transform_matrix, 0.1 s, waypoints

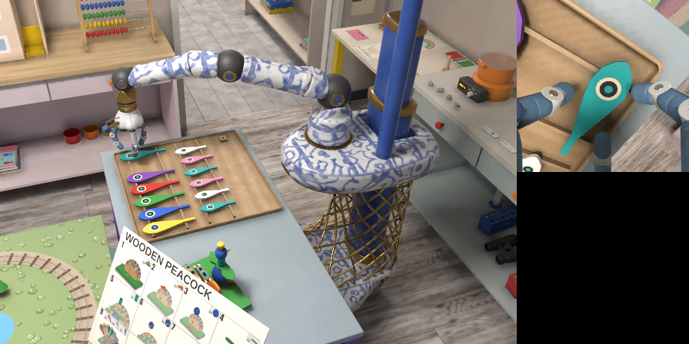R 676 -203 55, 2 0 -100, 4 -100 0, 59, tips 0 -38 147, 32 19 147, -32 19 147. Base. Camera 835 1339 1140, -29 -73 -62, -94 35 2
matrix: 0.999 0.037 0.024 0.676 0.037 -0.999 -0.003 -0.203 0.024 0.003 -1.000 0.055; gripper: 0.059; thumb: 0.000 -0.038 0.147; index: 0.032 0.019 0.147; middle: -0.032 0.019 0.147
base: 0.000 0.000 0.000

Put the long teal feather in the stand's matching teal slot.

matrix: 0.999 0.025 0.037 0.679 0.025 -1.000 -0.009 -0.208 0.037 0.010 -0.999 0.052; index: 0.031 0.019 0.147; middle: -0.032 0.019 0.146
base: 0.000 -0.001 0.000
